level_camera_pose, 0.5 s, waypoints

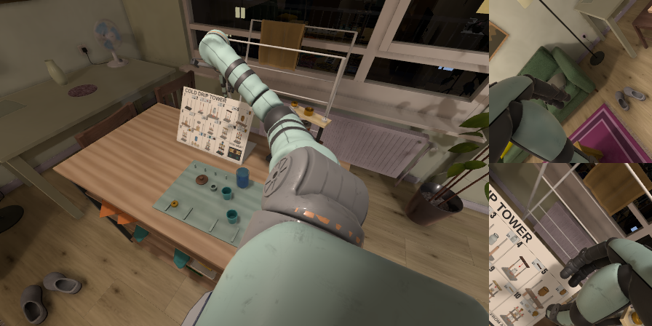R -60 357 716, -2 100 0, 38 1 92, 31, tips 12 17 105, 20 61 105, 5 61 105. L -561 172 -152, 0 100 0, 89 0 -45, 81, tips 13 10 103, 18 -89 104, 3 -90 105. Base. Head -63 46. Camera 699, 0 72 69, 100 0 0
R485589429498600500538501592031t500500500i500500500m500500500 L360543212500600500589500455081t500500500i500500500m500500500 B500500500 E500500

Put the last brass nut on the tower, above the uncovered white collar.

R436589375500600498441501580031i500501500 E501500
